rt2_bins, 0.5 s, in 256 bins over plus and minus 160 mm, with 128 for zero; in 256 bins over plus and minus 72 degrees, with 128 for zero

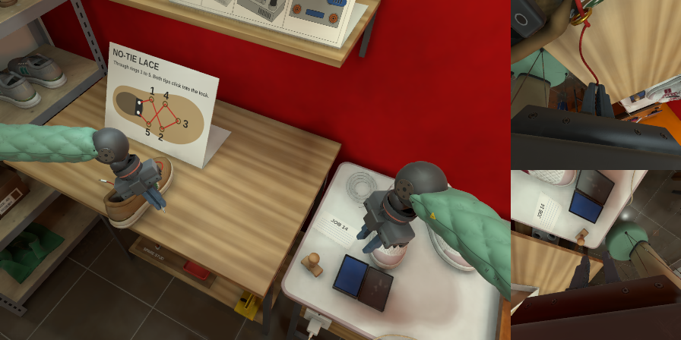R 570 -432 195, -11 24 -96, -90 -44 0, 24. L 602 99 108, -10 -46 -88, 56 -76 33, 5. Base. Camera 151 -287 928, 60 16 -79, 24 -97 -1

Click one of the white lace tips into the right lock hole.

0 128 128 128 128 128 128 200 126 158 146 109 89 73 255 128 128 128
